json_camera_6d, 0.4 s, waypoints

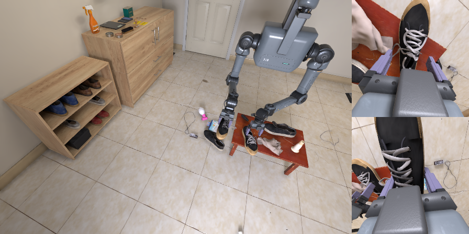R 384 57 1311, -8 78 63, -92 -30 25, 70. L 641 138 1367, -4 79 61, -100 -6 2, 94. Base. Camera 1405, 3 -69 -72
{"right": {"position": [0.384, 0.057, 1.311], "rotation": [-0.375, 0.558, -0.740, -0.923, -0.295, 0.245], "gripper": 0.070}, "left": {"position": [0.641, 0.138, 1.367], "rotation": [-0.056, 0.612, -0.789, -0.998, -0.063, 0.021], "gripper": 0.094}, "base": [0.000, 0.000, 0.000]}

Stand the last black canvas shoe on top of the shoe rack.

{"right": {"position": [0.383, 0.056, 1.310], "rotation": [-0.367, 0.557, -0.745, -0.927, -0.290, 0.239], "gripper": 0.061}, "left": {"position": [0.637, 0.180, 1.410], "rotation": [-0.063, 0.616, -0.785, -0.997, -0.070, 0.024], "gripper": 0.094}, "base": [0.000, 0.000, 0.000]}
